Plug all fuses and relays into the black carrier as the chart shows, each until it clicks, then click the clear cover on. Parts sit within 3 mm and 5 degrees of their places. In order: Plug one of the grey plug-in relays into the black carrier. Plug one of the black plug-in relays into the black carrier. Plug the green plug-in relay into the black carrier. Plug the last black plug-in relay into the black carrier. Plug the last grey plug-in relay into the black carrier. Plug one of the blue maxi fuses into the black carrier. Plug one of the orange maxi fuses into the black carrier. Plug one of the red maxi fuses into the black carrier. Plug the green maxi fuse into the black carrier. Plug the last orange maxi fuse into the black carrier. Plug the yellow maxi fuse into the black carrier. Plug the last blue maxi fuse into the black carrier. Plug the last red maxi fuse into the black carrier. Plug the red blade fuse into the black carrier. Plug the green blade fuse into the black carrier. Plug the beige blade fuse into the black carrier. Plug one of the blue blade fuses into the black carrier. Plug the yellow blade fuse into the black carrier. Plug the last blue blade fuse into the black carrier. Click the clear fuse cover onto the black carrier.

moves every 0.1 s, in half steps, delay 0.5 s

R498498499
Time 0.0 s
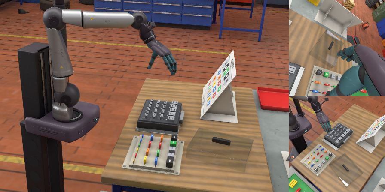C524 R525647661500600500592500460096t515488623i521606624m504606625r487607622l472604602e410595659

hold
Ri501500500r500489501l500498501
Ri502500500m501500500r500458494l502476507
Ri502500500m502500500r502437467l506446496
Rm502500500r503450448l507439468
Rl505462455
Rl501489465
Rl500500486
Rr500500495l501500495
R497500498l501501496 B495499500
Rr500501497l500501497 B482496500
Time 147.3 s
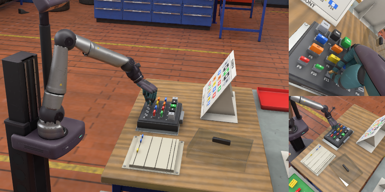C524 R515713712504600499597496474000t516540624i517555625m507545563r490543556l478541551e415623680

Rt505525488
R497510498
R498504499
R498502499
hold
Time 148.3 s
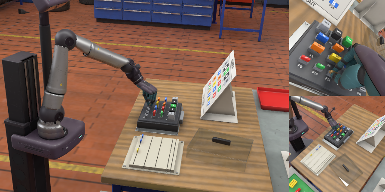C524 R515715712504600499597496474000t516541623i516554626m507545563r489543556l478542551e416623681

R496462491t500496500i499504500
R492452465t500493500i499507499m500500502r500499502l500499501
R488456437500498500500t500493500m500501504r501497503l501497503
R483474399m500499504r500498506l501498505
R479490374500496500500i500501500m500498507r500499504
R476502359r500500503
R473508352m499501504r500500502l501500502
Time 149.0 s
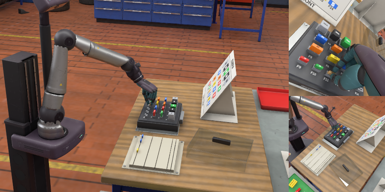C524 R515711711504600499597496474001t515536624i516559626m507545563r489542556l478541551e414622678

R473510349500498500500t500500501m499500502r500500502
R473512349500498500500m500500502r500500502l500500502
R475514349500496500500m500500502r500500502l500500502
R476522351m500500502r500500502
R478544364r500500502
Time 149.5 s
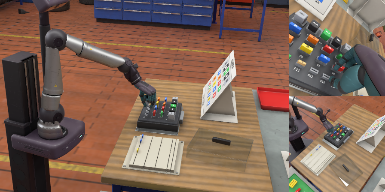C524 R512708688503600499597496476007t515531624i515563625m507544571r490540562l478539556e406620668

R478566383500498500500l500500501
R484578416
R491572448498498499500
R495550474
hold
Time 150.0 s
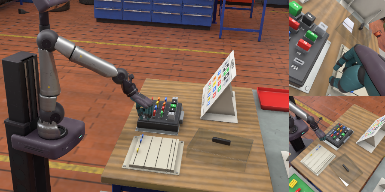C524 R507712659503600500598497478007t515531625i516563625m506544574r490540565l479539559e400620663

hold
hold
hold
hold
R498500499t500506499i500496500
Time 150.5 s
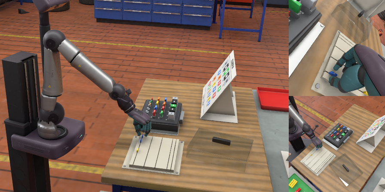C524 R505724648503600499598497479007t515531625i516563625m506543574r490540566l478539560e407620665

hold
Rt500505500i500496500
Rt500499500i501496500
Rt500499500i501496500
Ri501495500
Ri500496500
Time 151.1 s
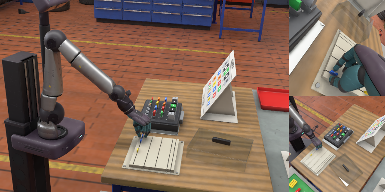C524 R505725648503600499598497479003t515534624i516560625m506544574r490540566l478539560e408620665

Ri500495500
Rt500505499i500497499m500500499
Rt500510498i501493497m500500497r500500497l501501498
R497490501t501509498i501494497
R497470501m500500497r500500497l501500497
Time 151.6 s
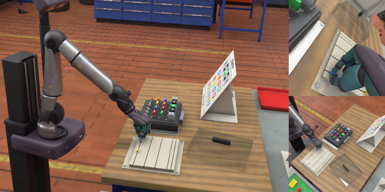C524 R505725648503600499598497479000t515533625i517554626m506544574r490540566l478539560e408620665

R501446514m500500497r500500497l500500498
R504422537500502500500t500508497i501491497m500500497r500500497l500500498
R511420569500504500500t501509497m500500497r500500497l500500498
R513436600500506500500i502490496m500500497r500500497l501501498
R518456624500506500500
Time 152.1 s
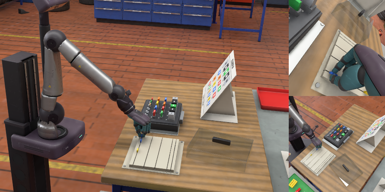C524 R505724648503600499598497479000t515536624i516553625m506544571r490540563l479540557e407620665

R519476637500506500500m500500497r500501497l500501498
R523486643501506498500
R521492647501506498500
R521494647501506498500m500501498r500501499l500501498
R518496643e546508552
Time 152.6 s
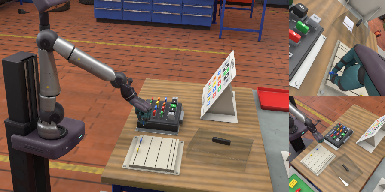C524 R507711662503600499597497477000t515537624i517552625m506544567r490540559l479540554e400620663

R516502623500504500500
R511514592r499501499
R506518557
hold
hold
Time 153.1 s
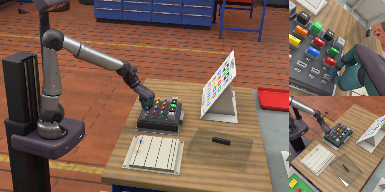C524 R512709690503600499596497473000t515537624i517552625m506545563r490541557l478542551e407620669

hold
hold
R498500499
hold
hold
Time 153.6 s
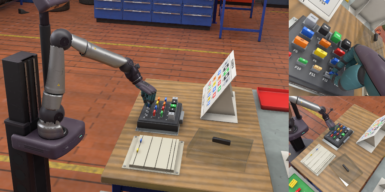C524 R514712703503600499596497472000t515537624i517552625m506545563r490542556l478542551e412622676

hold
R499500497
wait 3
R501500498501500503500
hold
R503502499502500504500t502508498r500501500
R501504498501500503500
R499508497
R498508499
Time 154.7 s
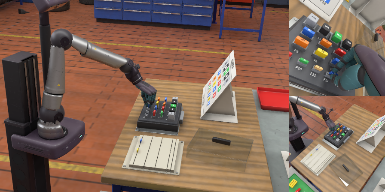C524 R514712703503600499596497472000t515537624i517552625m506545563r490542556l478542551e412622676

R497508498
R497508498
hold
hold
hold
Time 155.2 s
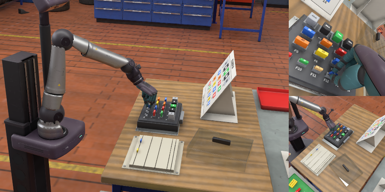C524 R514713703501600499596499472000t515537624i517552625m506545563r490543556l478542551e414622676

R496504500t503511496i502488495
R494508499t503520492i503480490m500500501r500500501l500500501
R494516499t504526489i505474487
R494524499i505474486m501500500r500500499
R494524499m500500499r500500499l501500499
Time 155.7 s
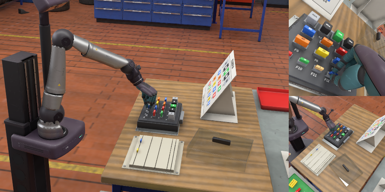C524 R514714703501600499596499472000t515537624i517552625m506545563r490543556l478542551e414622676

R494520499i505474486
R496510500
R496502500
hold
hold
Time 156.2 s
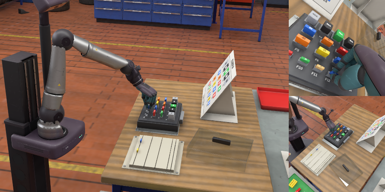C524 R514715703502600500596498472000t515538624i517552625m507545563r490543556l478542551e414622677

hold
R496500500t503519492i503480490
R496496500t501506498i501493497
R497480498t500499500i500501500
R497462494t500497500i499503500
R492452470t500495500i499504500
R488456442t500493500i499508499m500498503r500500503l500498504
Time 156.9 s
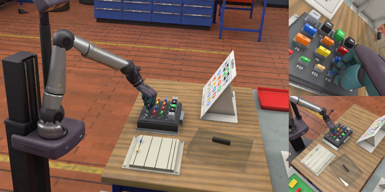C524 R514715703501600499596499472000t515538624i517552625m506545563r490543556l478542551e414622677

R481476405500498500500t500496500i499507500m500497505r500499504l500499503
R479494378501496498500m500499507r500498507l501498506
R476506363m500500504r500499504l500500503
R473510357499496497500m500500503r500501503l500500503
R473512357m500500502r500500502l500500502
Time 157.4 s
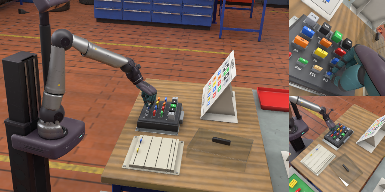C524 R514710701501600499596499472001t515534624i517556625m506545563r490543556l478542551e411621673

R472512354498498499500m500500502r500500502
R472512354500498500500m500500502
R472512354500496500500m500500502r500499501l500500501
R472512354499496497500r500499501
R472512354m500501502
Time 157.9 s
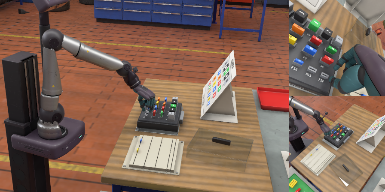C524 R510709677502600500597498474006t515531624i516562625m506542570r490542563l478540557e402620665

R473514352r500500501l501499501
R474518355498498499500
R476532363498496499500
R480548377
R484558409
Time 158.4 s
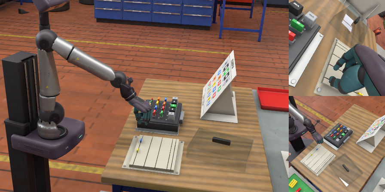C524 R505712649502600500597498477006t515531624i516562625m506542573r490540565l478540559e399620662

R488560442
R492544470e543508498
R495524488
hold
hold
